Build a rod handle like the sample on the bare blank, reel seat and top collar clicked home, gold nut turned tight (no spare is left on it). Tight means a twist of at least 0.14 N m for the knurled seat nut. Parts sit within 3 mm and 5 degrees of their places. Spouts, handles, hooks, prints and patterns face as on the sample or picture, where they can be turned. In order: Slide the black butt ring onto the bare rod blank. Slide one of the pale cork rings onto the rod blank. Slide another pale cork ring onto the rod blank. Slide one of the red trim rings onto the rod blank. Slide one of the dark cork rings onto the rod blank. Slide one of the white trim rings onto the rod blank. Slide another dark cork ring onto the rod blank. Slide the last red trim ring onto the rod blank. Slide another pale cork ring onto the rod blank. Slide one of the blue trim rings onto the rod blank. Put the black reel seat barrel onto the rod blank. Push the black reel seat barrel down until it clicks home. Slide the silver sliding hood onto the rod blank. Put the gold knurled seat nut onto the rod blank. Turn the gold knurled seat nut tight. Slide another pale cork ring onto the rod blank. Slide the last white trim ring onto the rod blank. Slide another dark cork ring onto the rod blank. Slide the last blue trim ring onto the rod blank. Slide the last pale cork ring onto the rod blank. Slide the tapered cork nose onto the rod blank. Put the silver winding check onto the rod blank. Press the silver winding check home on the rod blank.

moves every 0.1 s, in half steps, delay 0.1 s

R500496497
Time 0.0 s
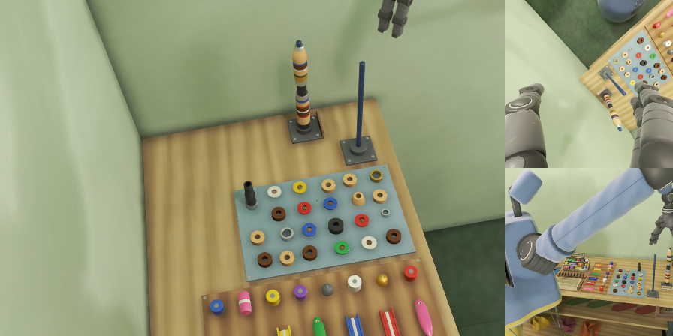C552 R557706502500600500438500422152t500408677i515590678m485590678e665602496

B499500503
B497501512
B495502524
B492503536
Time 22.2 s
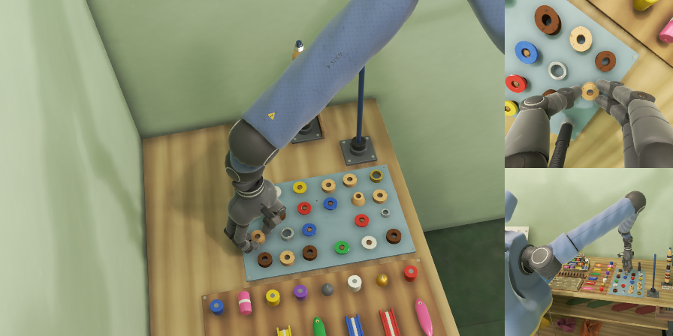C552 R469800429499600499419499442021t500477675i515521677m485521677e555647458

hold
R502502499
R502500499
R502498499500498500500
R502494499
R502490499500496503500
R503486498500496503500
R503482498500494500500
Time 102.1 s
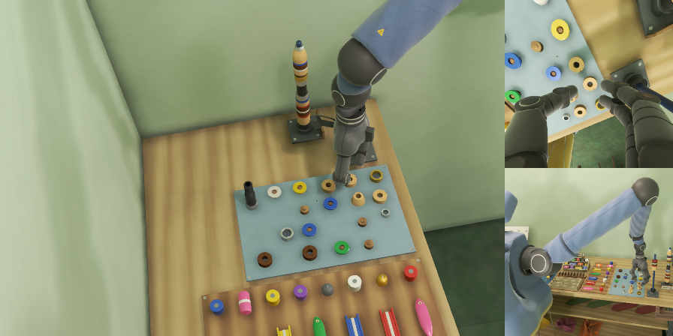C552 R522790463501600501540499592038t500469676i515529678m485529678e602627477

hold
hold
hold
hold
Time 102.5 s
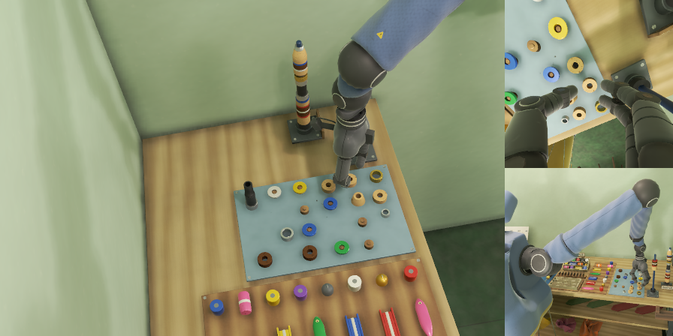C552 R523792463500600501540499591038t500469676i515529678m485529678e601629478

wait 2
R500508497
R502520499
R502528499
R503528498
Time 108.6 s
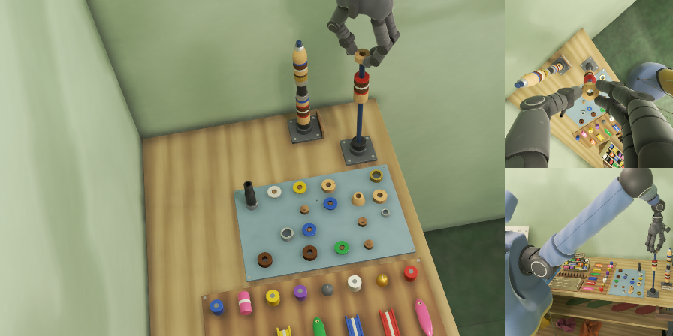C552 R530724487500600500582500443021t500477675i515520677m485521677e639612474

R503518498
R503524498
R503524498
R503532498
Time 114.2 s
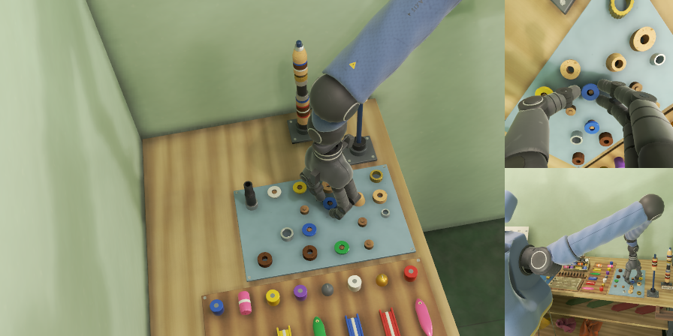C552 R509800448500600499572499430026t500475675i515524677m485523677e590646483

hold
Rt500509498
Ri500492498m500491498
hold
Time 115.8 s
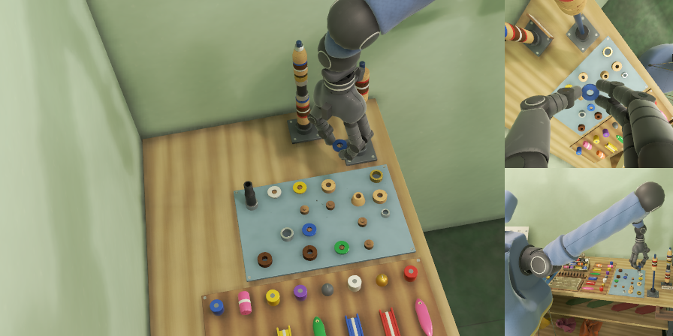C552 R517760462500600500577500436021t500477676i515521677m485522677e614631484

R522406538502494499500
R521404537502494499500
R521406537502494499500
R523408543502494499500
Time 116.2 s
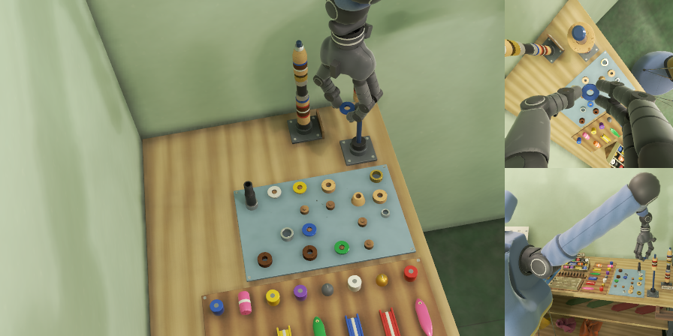C552 R522738471500600500579500439021t500477676i515521677m485522677e628619478

R526414546500496500500
R531434552500496500500
R534460557502494499500
R527484547
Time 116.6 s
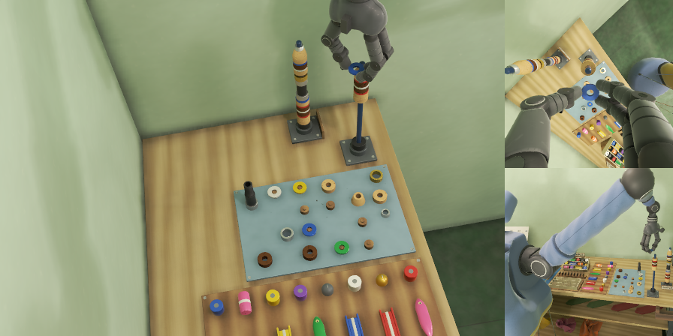C552 R527725481499600500581500442021t500477676i515521677m485522677e635614476

R518498529502498499500
R508500514t500510496i500494498
R505498503
R503496498
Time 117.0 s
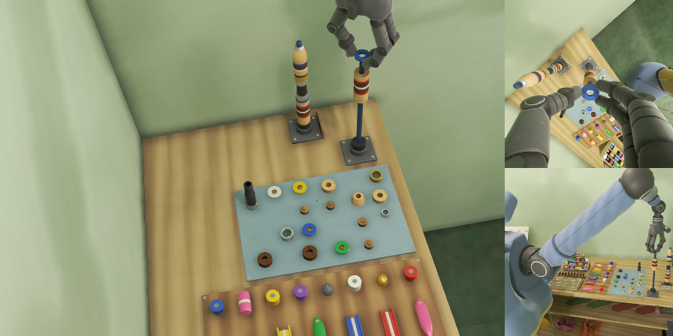C552 R530724487500600500582500443021t500477675i515521677m485522677e639614475

hold
hold
hold
R500510497
R500522497
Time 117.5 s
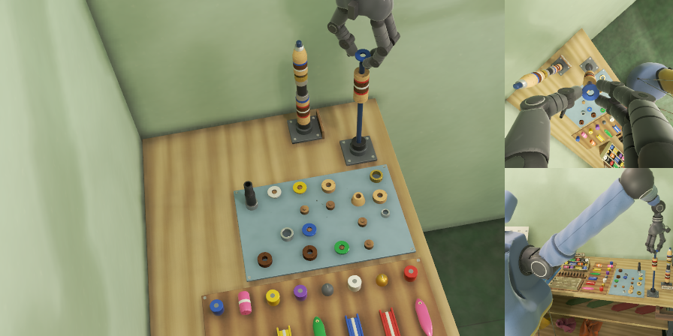C552 R530724487500600500582500443021t500478675i515521677m485522678e638613475

R502524499
R503518498
R503518498
R502522496
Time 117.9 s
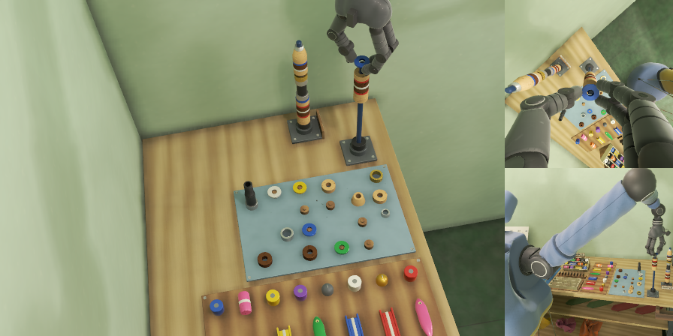C552 R530729488500600500582500443021t500478675i515522677m485522678e638616477

R503524498
R503522498t500507498i500495499m500494498
R503512498t500502499i500498499m500498499
Rt500499500i500501500m500501500
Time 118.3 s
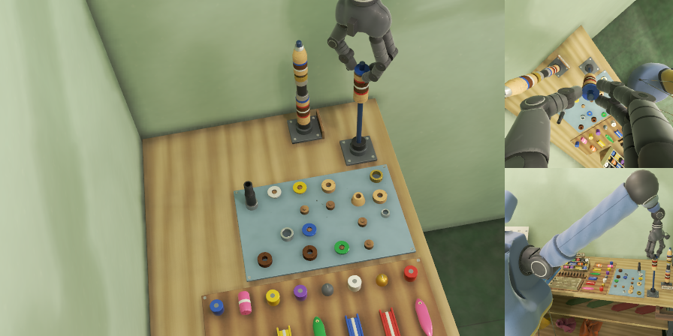C552 R530735487500600500582500443021t500478675i515522677m485522678e637619479

Rt500498500i500502500m500502500
R502498499t500497500i500503500m500503500
Rt500496500i500504500m500504500
Ri500504500
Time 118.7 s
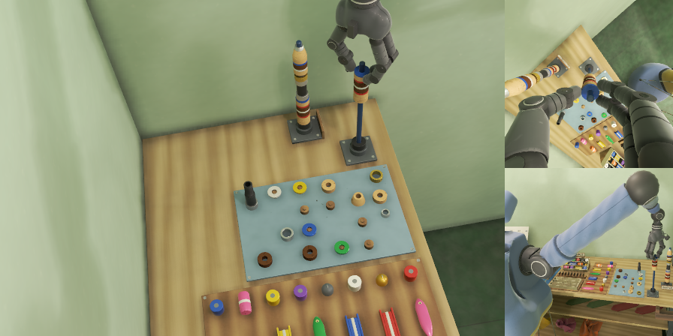C552 R530736487500600500582500443026t500475675i515524677m485524678e637619480

Rt500497500m500504500
Rt500497501i500503501
hold
Rt500498501
Ri500501500
hold
R502494496
R502478496
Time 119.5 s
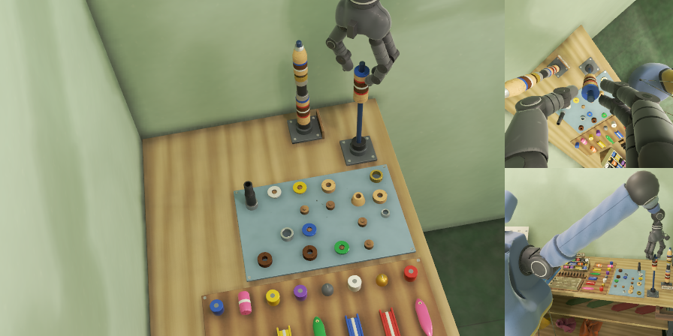C552 R530736487500600500582500443037t500470677i515529678m485529678e637619480

R495464491
R477468467
R454486442t500502500i500498500m500498500
R435512437t500503499
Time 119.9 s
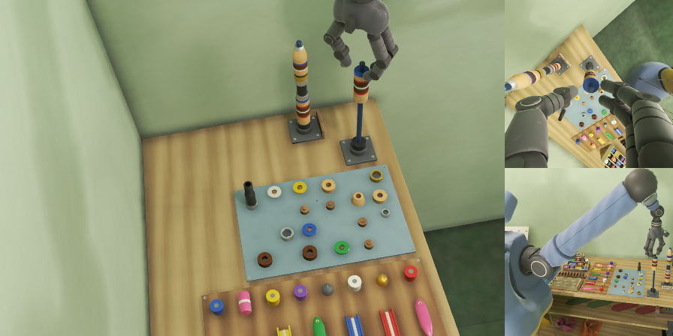C552 R526730483500600500582500443037t500470677i515529678m485529678e632616477

R426530444t500502500
R421544455t500504499i500497499m500498499
R421550461498500501500t500499500i500500501m500501500
R420550463t500499500i500500501m500500501
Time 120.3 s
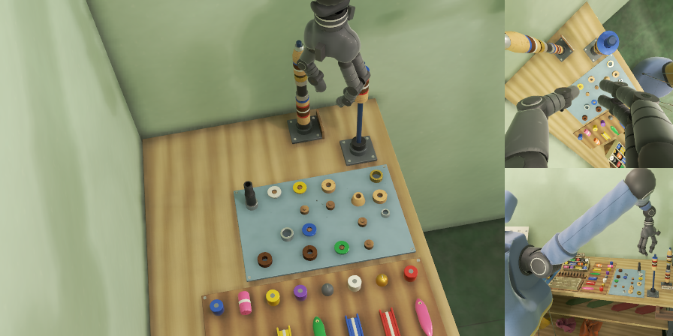C552 R512737473501600501582499443032t500472676i515527678m485527678e618617475

R422550465t500498501i500501501m500500501
R420550466
R419550465
R419550465498500501500
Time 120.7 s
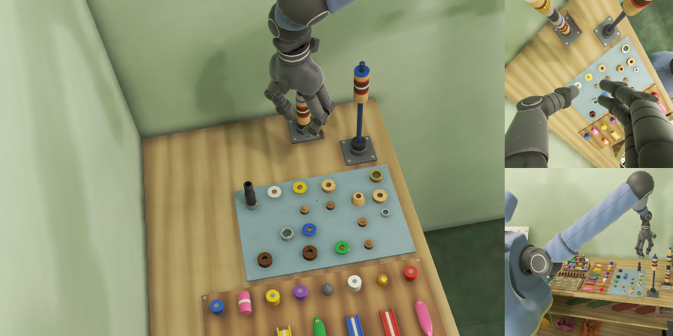C552 R494748465502600500582499443034t500471677i515527679m485527678e598621470

R419552465
R420552466
R423552467
R434552471
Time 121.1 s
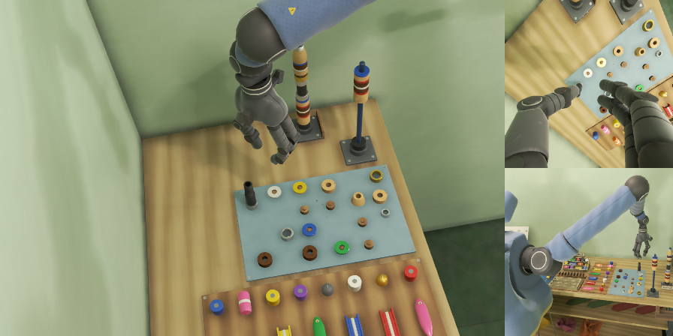C552 R474762457503600499582497443033t500471677i515527679m485527678e573629461

R447554478
R469546486
R489532496
R499512498
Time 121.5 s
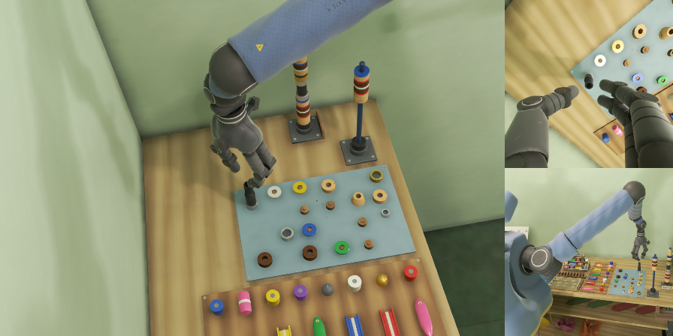C552 R464773452502600499582498443033t500471677i515527679m485527678e564635458

R502500499
hold
hold
hold
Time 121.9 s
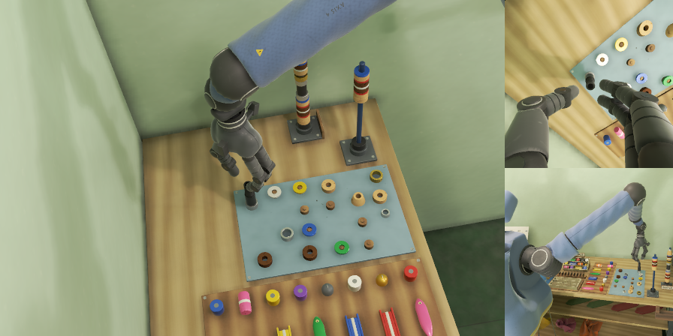C552 R464774452501600499582498443033t500471677i515527679m485527678e564636458

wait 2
R503512498
R503530498
R502544499
R502548499
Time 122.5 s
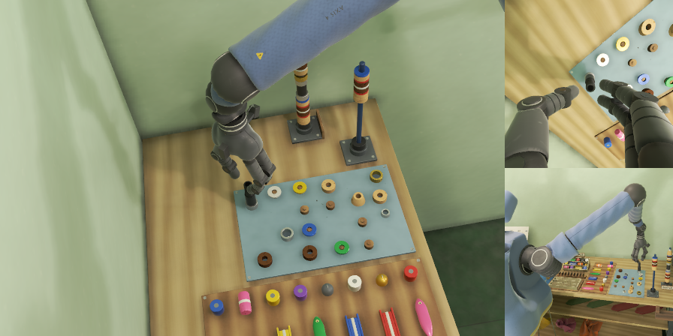C552 R464778452501600499582498443033t500471677i515527679m485527678e563637459

R503550500
R504548499
R503538498
R503526498
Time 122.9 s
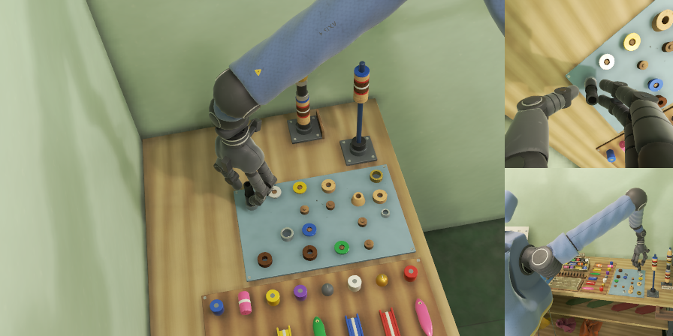C552 R464791453502600499582498443033t500471677i515527679m485527678e558644460

R502512499
hold
hold
Rt500505500i500494500m500496500
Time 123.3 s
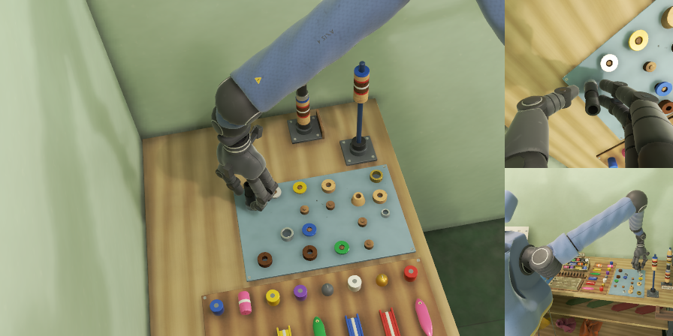C552 R464794453501600499582498443033t500471677i515527679m485527678e558646460

Rm500495500
Rt500506500i500494500m500495500
Rt500506500i500493500m500495500
Rt500505500i500494500m500495500
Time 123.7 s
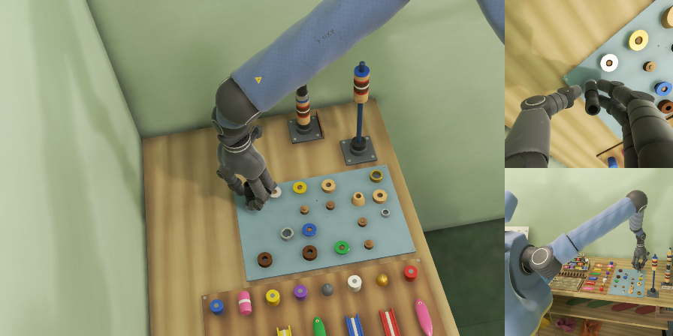C552 R464793453501600499582498443023t500477677i515522679m485522678e558646460

Rt500506500i500494500m500495500
Rt500506500i500494499m500495500
Rt500501500i500498499m500498500
Rt500504498i500495498m500497499
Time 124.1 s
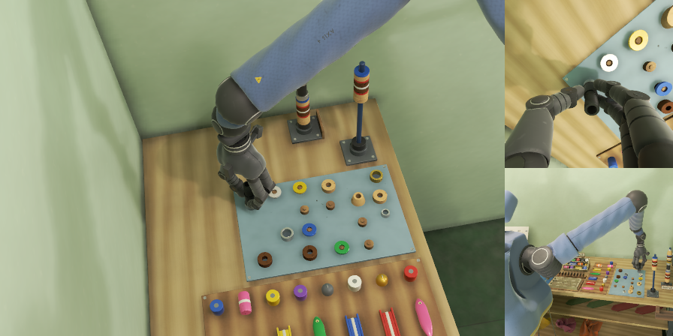C552 R464793453501600499582498443014t500481678i515517679m485518679e558646460

Rt500508496i500492497m500494497
Rt500512495i500490497m500491497
Rm500492497
Ri500491497m500492497
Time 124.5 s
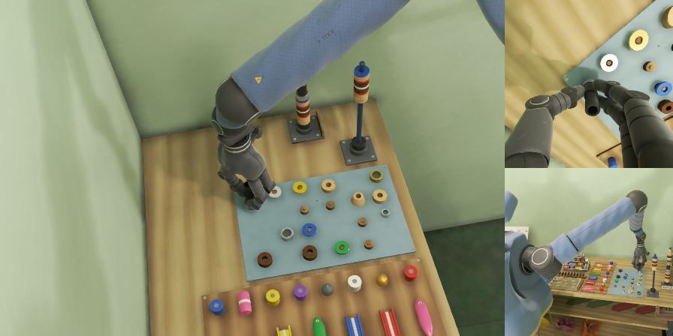C552 R464794453501600499582498443012t500482676i515515679m485517678e558646460

hold
hold
R502494496
R502492496
R502490499
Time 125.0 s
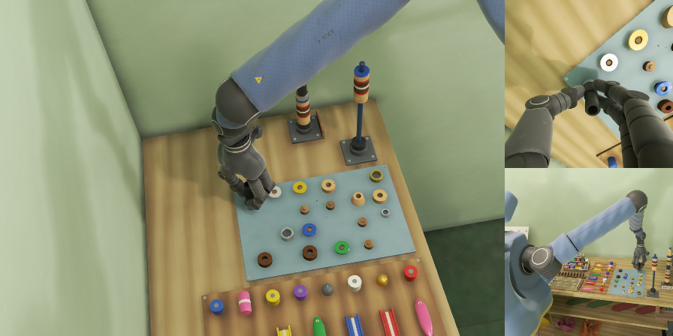C552 R464793452501600499582498443012t500482676i515515679m485517678e558645460

R502488499
R502486499
R503484498
R504478499
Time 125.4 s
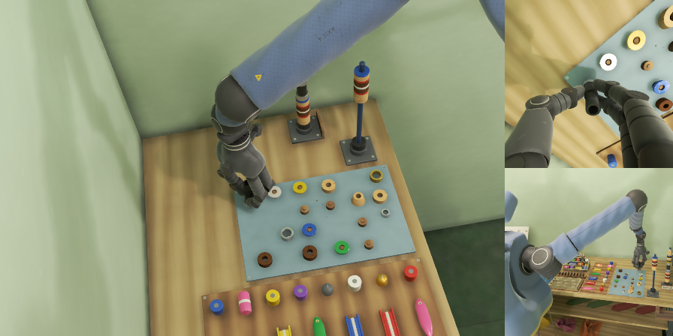C552 R464791452501600499582498443011t500482676i515515679m485517678e558644460

R504472499
R507466502
R514460504
R527450512
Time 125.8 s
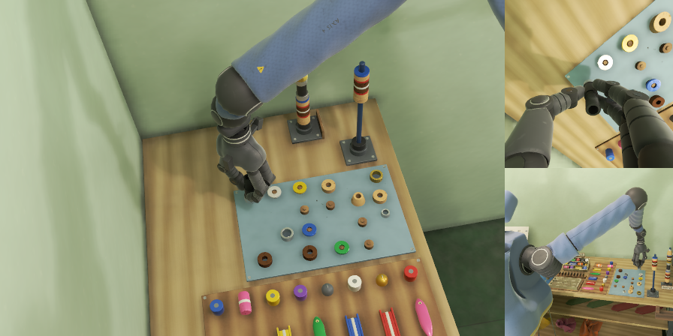C552 R465786453501600499582498443011t500482676i515515679m485517678e561642460

R540440519
R553430525
R561420529499500498500
R565416531
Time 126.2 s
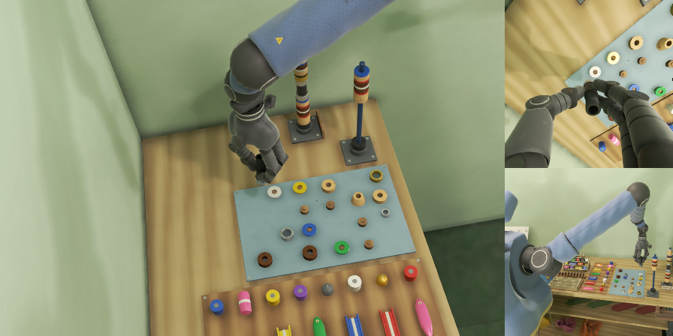C552 R474773458501600499582499443011t500482676i515515679m485517678e571634464

R565416531500500497500e564468521
R563416532
R563416532
R565416531499500496500
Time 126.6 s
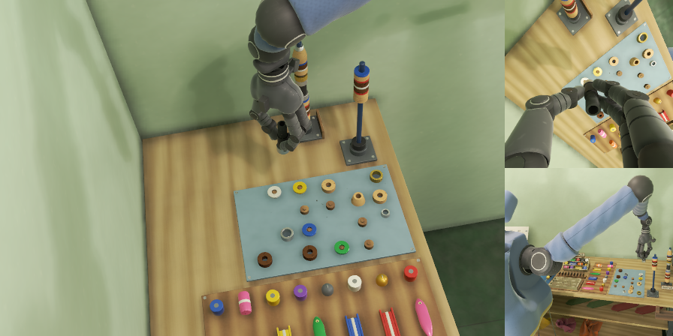C552 R488755465501600499582499443011t500482676i515515679m485517678e589626470

R565416531
R563416532
R565416531
R565416531
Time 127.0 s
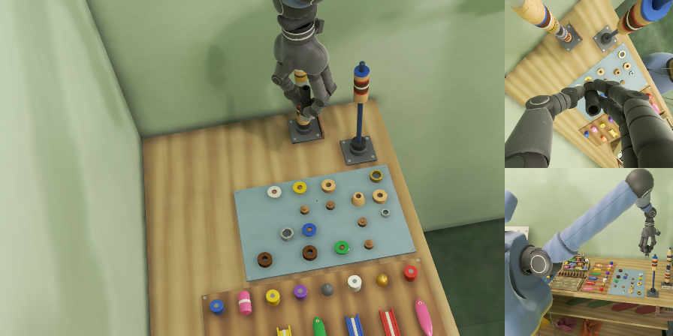C552 R501738472502600498582498443011t500482676i515515679m485517678e605618471

R563416532
R566418532500500497500
R570424534
R574442536500500497500
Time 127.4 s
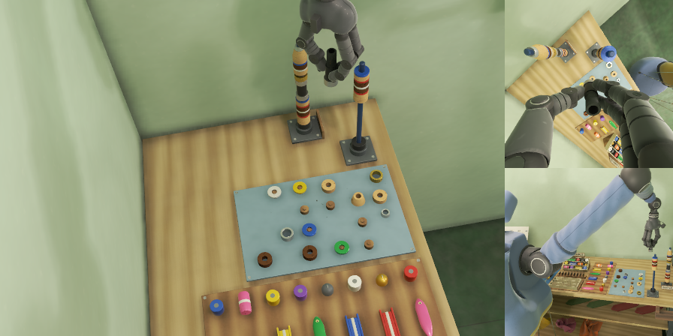C552 R515721480502600498582497443011t500482676i515515679m485517678e621611470

R571464536
R558486528
R539498518500500497500
R519500508
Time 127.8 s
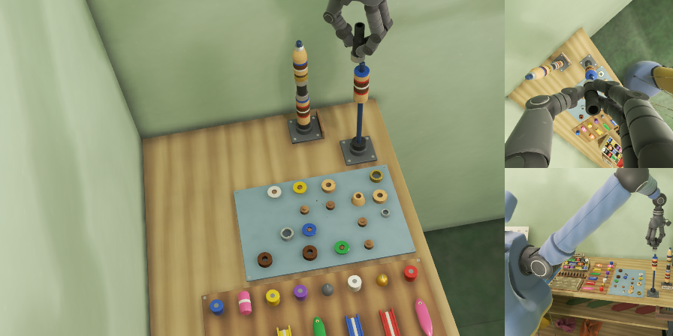C552 R529716487503600498582496443011t500482676i515515679m485517678e636608471

hold
hold
hold
R503508498503500498500
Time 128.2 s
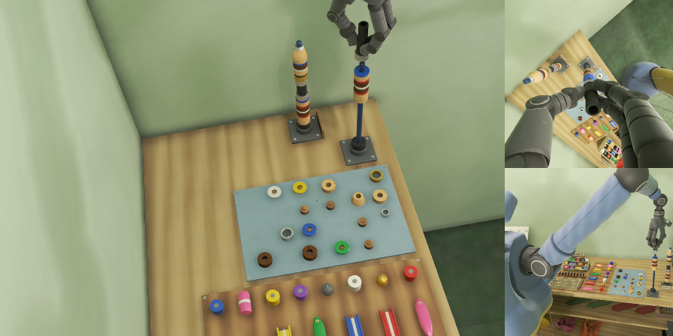C552 R530716488503600498582496443011t500482676i515515679m485517678e635608470

R503522498505500496500
R502524496
R503518498
R503514498
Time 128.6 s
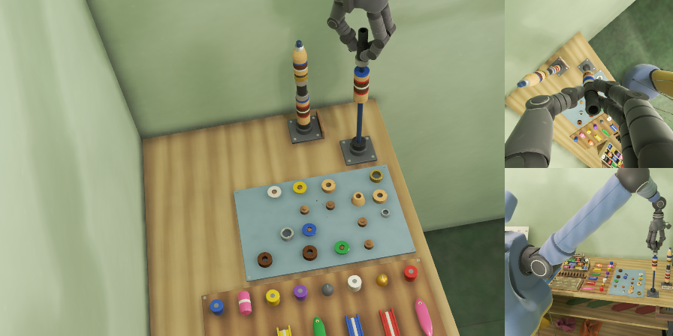C552 R530721488505600500582496443011t500482676i515515679m485517678e633609471

R503512498
R503508498
hold
hold
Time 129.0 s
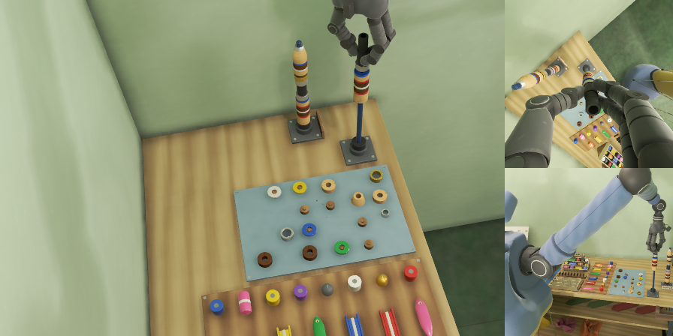C552 R530724488505600500582496443011t500482676i515515679m485517678e633610472

hold
R503506498t500516493i500486494m500487495
R503518498t500522490i500481492m500482493
R502524499t500523489
R502526499i500481492
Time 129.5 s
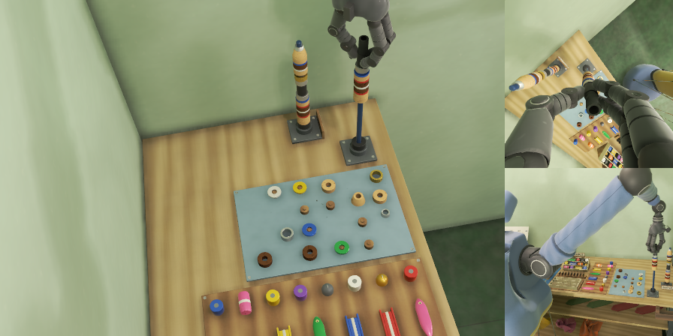C552 R530726487505600500582496443010t500483676i515515678m485516678e633612473

R503538498m500482493
R503556498
R503572500
R503580498
